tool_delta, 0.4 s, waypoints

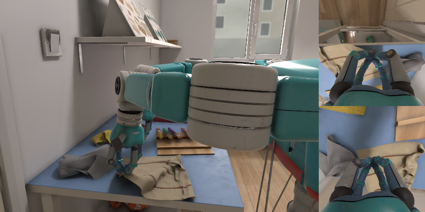R -67 292 708, -14 99 1, 61 9 -79, 1, tips 0 -7 123, 8 0 124, 0 7 124, -8 0 124. L -89 292 506, -13 99 1, -79 -10 -61, 4, tips 0 10 119, 7 0 118, 0 -8 119, -8 0 119. Base. Camera 371, 0 24 97, 100 0 0

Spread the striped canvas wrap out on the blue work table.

R483497511497501494517t500491500i508500499m500508499r493500499 L500500500501501500496t500486491i481500487m500521485r520500486 B500500500
